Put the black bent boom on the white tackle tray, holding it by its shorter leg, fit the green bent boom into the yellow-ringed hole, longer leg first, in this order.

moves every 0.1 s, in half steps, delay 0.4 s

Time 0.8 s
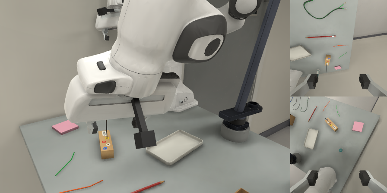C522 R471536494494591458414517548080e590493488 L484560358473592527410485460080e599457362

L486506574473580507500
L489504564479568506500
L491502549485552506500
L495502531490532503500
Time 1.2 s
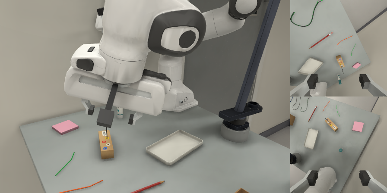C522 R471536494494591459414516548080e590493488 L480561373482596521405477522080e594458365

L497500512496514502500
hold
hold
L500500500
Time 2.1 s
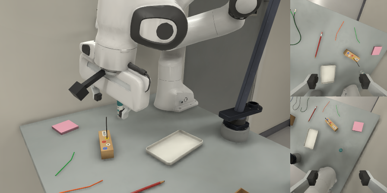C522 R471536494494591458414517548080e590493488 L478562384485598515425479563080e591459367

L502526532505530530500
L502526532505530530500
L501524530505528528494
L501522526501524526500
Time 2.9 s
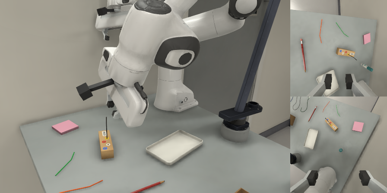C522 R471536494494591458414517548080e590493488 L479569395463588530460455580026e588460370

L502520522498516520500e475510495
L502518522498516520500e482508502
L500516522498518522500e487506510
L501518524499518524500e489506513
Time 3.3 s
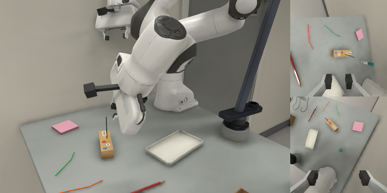C522 R471536494494591458414517548080e590493488 L479573399452580537481450584026e583462370

L501520528499518528500e492506517
L503522530498520532500e494506519
L504524532494522539500e492508517
L502528538493524545500
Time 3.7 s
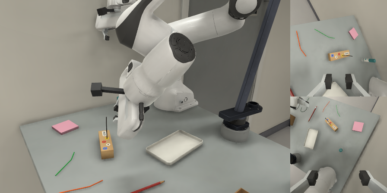C522 R471536494494591458414516548080e590493488 L479577405443570543505450586026e580464372

L498530540491522545500
L494530539493516541500
L486524536495512531500
L483520528498506516500
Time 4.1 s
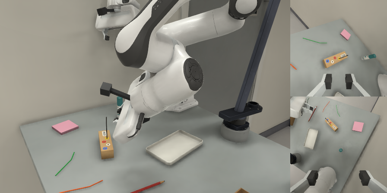C522 R471536494494591458414517548080e590493488 L480582412434556550529457586026e577466376

L482512520501502506500
L487508513
L493504507
L496502502500500500500
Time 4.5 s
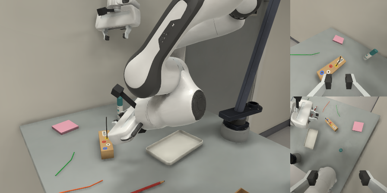C522 R471536494494591458414517548080e590493488 L477588420427540555548473583026e571470379

hold
hold
hold
hold
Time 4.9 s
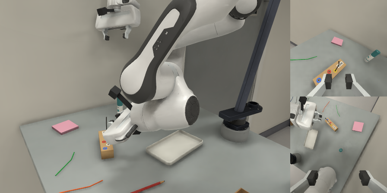C522 R471536494494591458414516548080e590493488 L475590422427539556549473583026e569472380

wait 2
L496502504
L491506507
L485510514500502500500
L480512516500502502500
L480512518
L480510516
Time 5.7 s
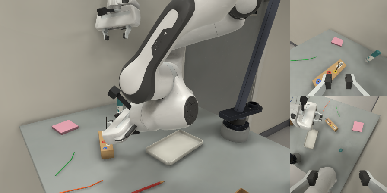C522 R471536494494591458414517548080e590493488 L474590423427539556549473583026e568473381

L483508512
L489506507
hold
hold
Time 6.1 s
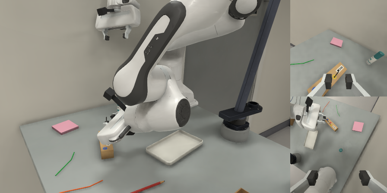C522 R471536494494591458414516548080e590493488 L469593427427538557550473582026e565476383

L500500500500500500474
L500500500
hold
hold
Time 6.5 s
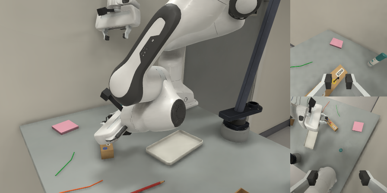C522 R471536494494591458414517548080e590493488 L468594428427538557550473582026e563478384

hold
hold
hold
hold
L500496500
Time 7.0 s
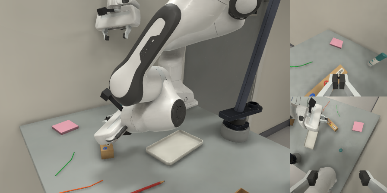C522 R471536494494591458414517548080e590493488 L468594428427538557550473582002e563478384

L500490500
L500482500
L500474500
L500468500
L500466500
L498470500
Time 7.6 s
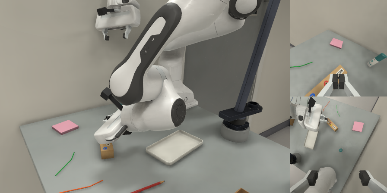C522 R471536494494591458414517548080e590493488 L468592428427538557550473582002e565476383

L500478500
L500488502
hold
hold
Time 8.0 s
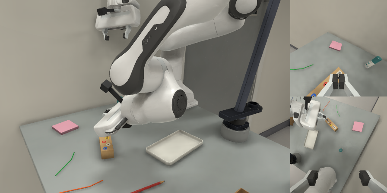C522 R471536494494591458414517548080e590493488 L468585428427538557550473582002e568473382

hold
L506504497501498494500
L514508496504496485500
L526512497507494473500
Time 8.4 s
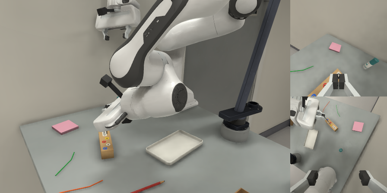C522 R471536494494591458414517548080e590493488 L468583428427538557550473582002e569472382

L536518496510492461500
L545524493513488450500
L554528494514484444500
L554526494512482442500
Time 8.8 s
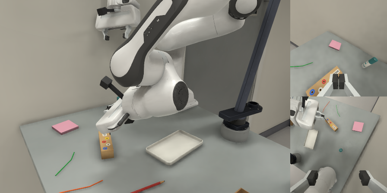C522 R471536494494591458414517548080e590493488 L471585427430544556544465583002e570472381

L552526494508482445500
L547524493506482449500
L546522495505482453500e494500481
L542520495503482457500e496500478
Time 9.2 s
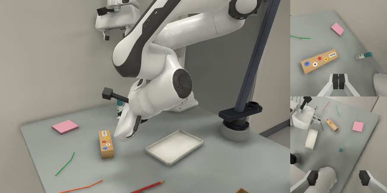C522 R471536494494591458414517548080e590493488 L482590426446564554515444581002e571470379

L540520496502482460500
L540518496500482462500
L540518496500480462500
L542518495500478462500e520490518
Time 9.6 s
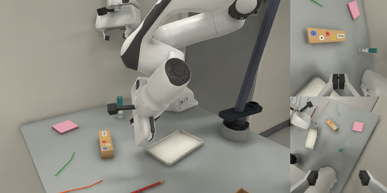C522 R471536494494591458414517548080e590493488 L493595425465579551482441579002e570470376

L544518493498478460500e525490529
L545518493493474455500e523492528
L553522492490472451500e514496519
L555526492490470451500
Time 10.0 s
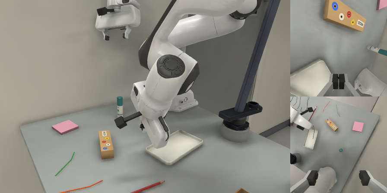C522 R471536494494591458414517548080e590493488 L502600423483587547453451573002e573469376

L549526492489472453500
L540526494490478463500
L530526497493484475500
L518522498496490484500
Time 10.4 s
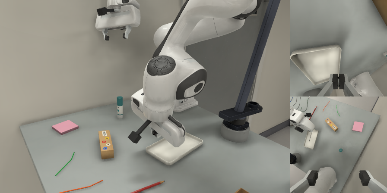C522 R471536494494591458414517548080e590493488 L513604422506591540425478562002e576468381

L506514499
L500506500500500498500
L500504500
hold
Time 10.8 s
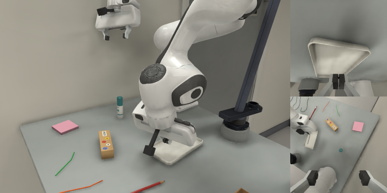C522 R471536494494591458414517548080e590493488 L520610421521591536415499552002e573470382

hold
L500504500
L500510500500498500500
L500516500
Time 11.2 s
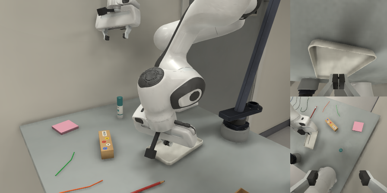C522 R471536494494591458414517548080e590493488 L520611421522591536415500552002e572470382

L500520500
L502522502
L500518502
L500510500
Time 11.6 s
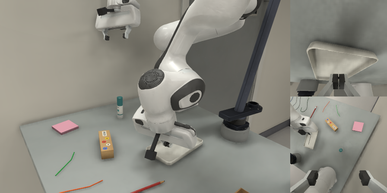C522 R471536494494591458414517548080e590493488 L520614421522591536414500551002e571471383

L500504500
hold
hold
hold
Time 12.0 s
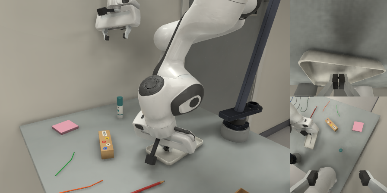C522 R471536494494591458414517548080e590493488 L520617421522591536414500551002e568474384

L500500500500500500520
hold
hold
hold
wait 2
